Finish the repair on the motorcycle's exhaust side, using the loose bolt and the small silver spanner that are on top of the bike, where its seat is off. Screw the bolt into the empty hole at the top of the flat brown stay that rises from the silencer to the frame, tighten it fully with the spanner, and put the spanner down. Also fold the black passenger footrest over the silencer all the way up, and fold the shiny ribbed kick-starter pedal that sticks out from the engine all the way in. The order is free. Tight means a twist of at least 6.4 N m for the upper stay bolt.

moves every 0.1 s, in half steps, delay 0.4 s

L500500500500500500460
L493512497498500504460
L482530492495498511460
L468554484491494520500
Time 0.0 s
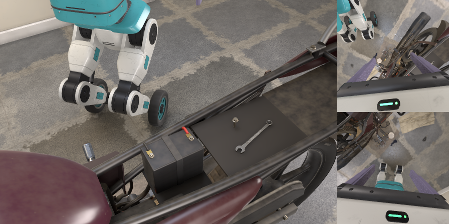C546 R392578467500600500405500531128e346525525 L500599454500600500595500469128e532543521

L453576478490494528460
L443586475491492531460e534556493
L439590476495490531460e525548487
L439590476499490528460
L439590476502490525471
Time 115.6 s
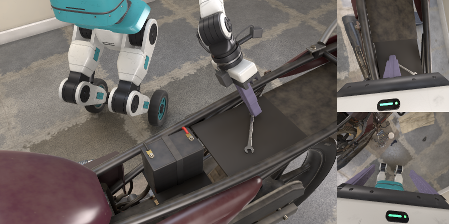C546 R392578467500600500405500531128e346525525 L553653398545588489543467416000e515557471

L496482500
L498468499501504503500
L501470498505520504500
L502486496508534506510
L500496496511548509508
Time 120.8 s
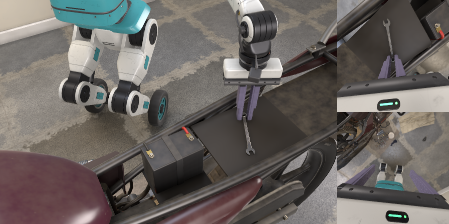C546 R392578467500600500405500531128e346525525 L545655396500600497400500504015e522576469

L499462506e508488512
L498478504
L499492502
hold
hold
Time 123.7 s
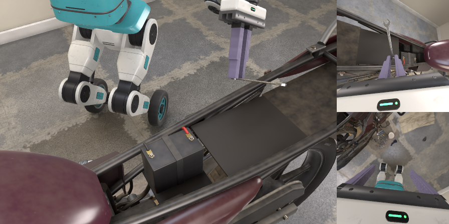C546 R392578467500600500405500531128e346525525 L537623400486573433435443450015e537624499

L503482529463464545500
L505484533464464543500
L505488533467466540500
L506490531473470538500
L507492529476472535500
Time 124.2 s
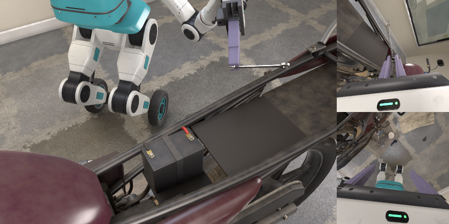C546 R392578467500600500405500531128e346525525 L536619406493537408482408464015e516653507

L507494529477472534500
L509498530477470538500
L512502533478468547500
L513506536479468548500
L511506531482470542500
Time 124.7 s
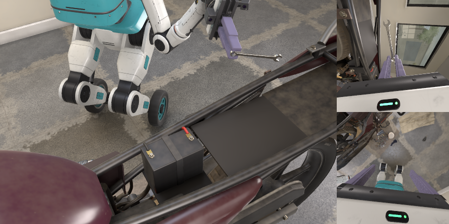C546 R392578467500600500405500531128e346525525 L538615415514510402526404494015e489666509

L512508518485476535500
L515512505491484526500
L521512492495490515500
L520512478498496506500
L515508480
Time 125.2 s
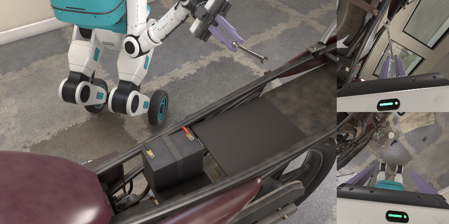C546 R392578467500600500405500531128e346525525 L541616424540502409559423525015e461665503

hold
L501500498
hold
hold
L502502501
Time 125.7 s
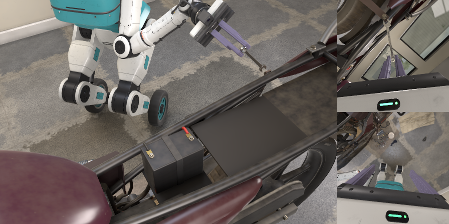C546 R392578467500600500405500531128e346525525 L546619422548503412566433534015e456662497

L504506502
L504510502
L503510503
L505510504
L506510502
L504510500
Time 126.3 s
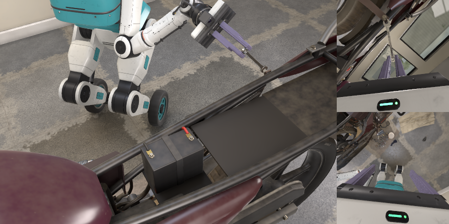C546 R392578467500600500405500531128e346525525 L546620422548503412566433533015e456662497

L503508499
L503506499
L503504499
L503502499
L502502501
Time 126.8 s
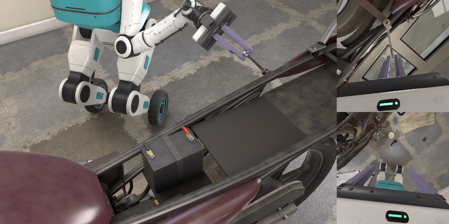C546 R392578467500600500405500531128e346525525 L548622422548503412566433534015e456663499

hold
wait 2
Le489492484
Le473476458
Le463462438
Le464454432
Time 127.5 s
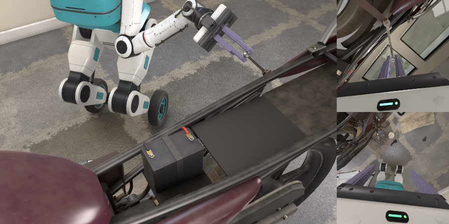C546 R392578467500600500405500531128e346525525 L548623422548503412566433534015e457663500

Le467448431
Le472444433
Le478440436
Le481436437
Le487432440
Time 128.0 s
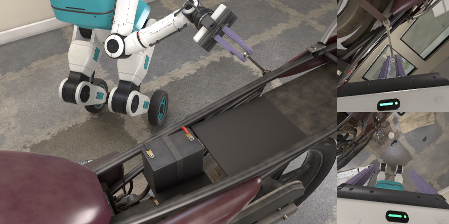C546 R392578467500600500405500531128e346525525 L548623422547503412566433534015e450656489

Le492428444
Le497424446
Le503422449
Le507420453
Le512418457
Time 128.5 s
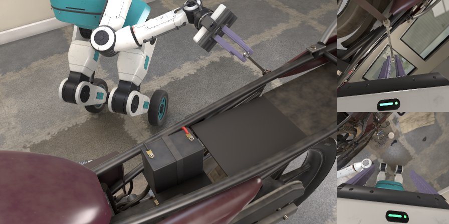C546 R392578467500600500405500531128e346525525 L548623422547503412566433534015e444640472

L504500500e515418461
Le524416465
Le526418470
L498506499502500494500
L491512496508500486500
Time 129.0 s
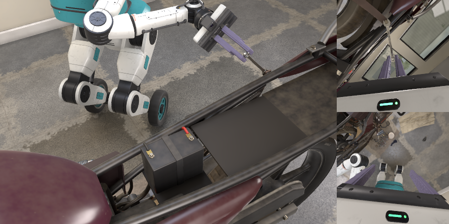C546 R392578467500600500405500531128e346525525 L548623422548503412566433534015e444618458

L488516493511500481500
L489518495511498481500
L489518495511498481500
L489518495511500479500
L492520494511500479500
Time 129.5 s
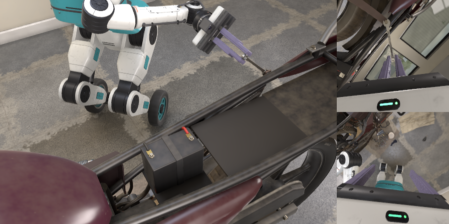C546 R392578467500600500405500531128e346525525 L546625421548503412561427531015e447606454

L492520494511500479500e483522514
L491520496514500478500e487510510
L489524495514500478500e487508510
L488530493514500478500e487518514
L486536492516502479500
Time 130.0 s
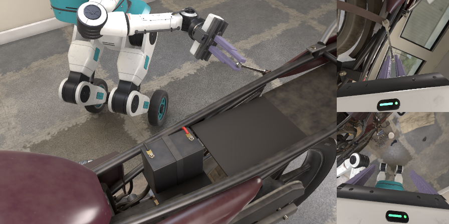C546 R392578467500600500405500531128e346525525 L543629420548501412545414523015e440613458

L486536492514502487500
hold
hold
L488534493512504497500
L488538493515504491500
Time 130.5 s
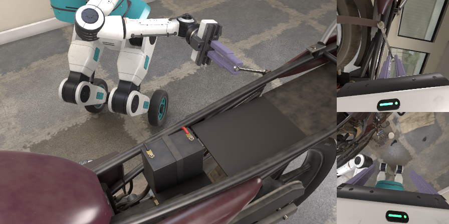C546 R392578468500600500405500531128e346525525 L542632419550498413525405517015e437617461

L486540492516504489500
L486544492517504490500
L486546492517504490500
L486548492519504491500
L486552492519504491500
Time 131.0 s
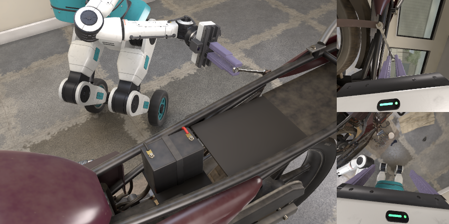C546 R392578468500600500405500531128e346525525 L542632419550496414519403515015e436619463

L486554492521506492500
L484558491521506492500
L484560491521504492500
hold
L486558492
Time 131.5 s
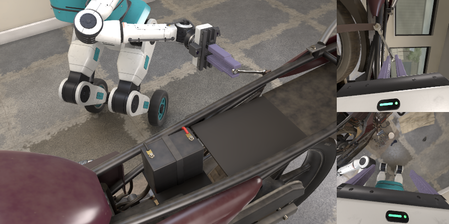C546 R392578468500600500405500531128e346525525 L541634419551494414507401511017e435622465

hold
L486558492520506504500
hold
hold
L486560492520504500500
L486564492521504496500
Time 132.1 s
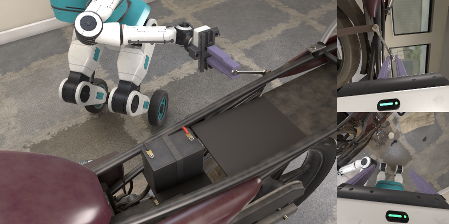C546 R392578468500600500405500531128e346525525 L541634419551492414501400509018e434625467

L486568492524506495500
L487572490527506494500
L487576490527504494500e495512511
L486578492526504496500
hold
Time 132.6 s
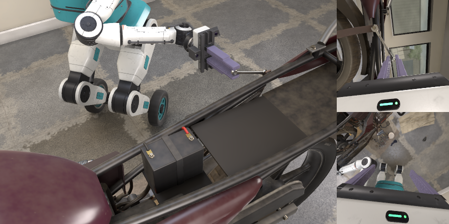C546 R392578468500600500405500531128e346525525 L541634419551492414498400508019e434626467

hold
hold
L489578491522504510500
L487582490523504512500
L487584490
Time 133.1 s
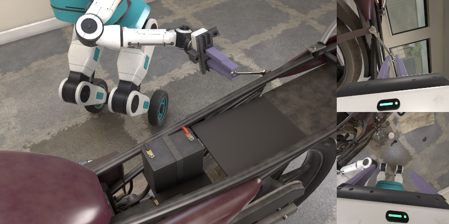C546 R391578468500600499405500531128e346525525 L541635419550490414488401505020e434628469

L487586490522506514500
L485590489523506517500
L485592489
L504510495502500501500
L504510495502500501500
hold
